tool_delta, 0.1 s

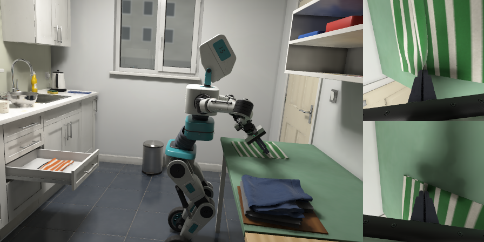R 567 516 1727, 66 74 14, -75 66 6, 2. L 566 517 2040, 67 74 -4, -74 67 -1, 2. Base. Camera 1353, 1 20 98, 100 -7 0

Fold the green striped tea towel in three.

R500505501499501500499 L500505501500500500498
